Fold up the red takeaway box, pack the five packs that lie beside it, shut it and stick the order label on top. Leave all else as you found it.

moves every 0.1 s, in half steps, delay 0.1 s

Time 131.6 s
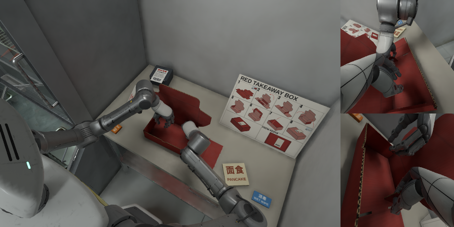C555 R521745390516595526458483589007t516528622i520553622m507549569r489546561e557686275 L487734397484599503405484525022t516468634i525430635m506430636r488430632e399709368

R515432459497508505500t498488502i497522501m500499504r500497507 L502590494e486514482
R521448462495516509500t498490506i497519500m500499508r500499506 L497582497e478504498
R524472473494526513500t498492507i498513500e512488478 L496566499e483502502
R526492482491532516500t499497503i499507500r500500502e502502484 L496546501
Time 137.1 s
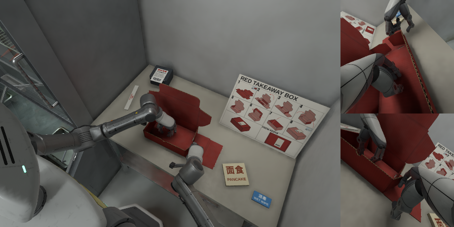C555 R520748363498599514531488594028t515520622i516582623m507547580r489544571e546702251 L488751397487599503404486524022t516468634i525430635m507429636r488430632e395711366

R442496545482496504500e491502587
R440494523487498503500i500500501e485506562 Li502481503
R443492505489500501500e483508541
R469472498496502501500i500499500
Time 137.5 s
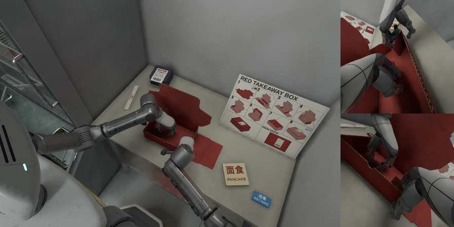C555 R508747369496600503530499595028t515520622i516582624m507548580r489544571e544703265 L488751397487599503404486524022t516468634i525430635m507430635r488430632e395711366

R505448497504504499500 Lm500498501
R529436493507512498500
R537438487503520497500
R541458478502526494500 Lm500499501
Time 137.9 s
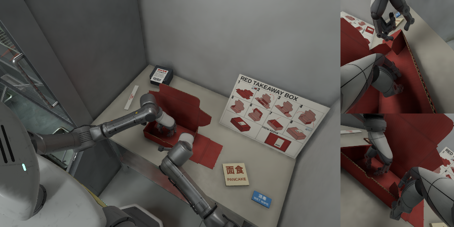C555 R512735367497600506538495593028t515520622i517581623m507547580r489544571e546701264 L488751397487599503404487524022t516468634i525430635m507429635r488430632e395711366

R551484472502530492500e504500476
R558502468503530490500
R561506467503530490500
R561520467505530491500 Lm500499501
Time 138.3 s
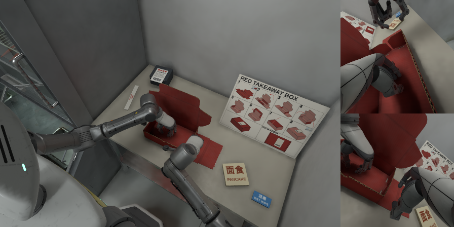C555 R524733360505600508557491582028t515520622i517581623m507547580r489544571e546702257 L488751397487599503404487524022t516468634i525430635m507430636r488430632e395711366

R561540467506528491500
R561552467506528491500e490512454
R563556467506528491500e489510458 Lm500500501
R563556467506526491500e486510459 Li501481503
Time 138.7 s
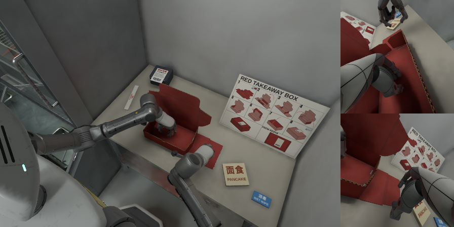C555 R538743353512599511572484568028t515520622i517581623m507547580r489544571e544705248 L488751397487599503404487524022t516468634i525430635m507430636r488430632e395711366

R561552467506526493500e483510462
R542536476503518495500
R517516490 Lm500499500
R502504501501502498500
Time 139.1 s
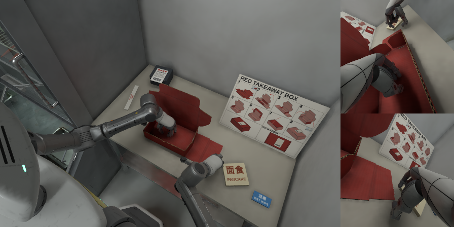C555 R547751348517598512579479558028t515520622i517581623m507547580r489544571e541706242 L488751397487599503404486524021t516468634i525431635m506430636r488430632e395711366

R498500501
Li502480503
R497508503501500498500
R494518507502500499500
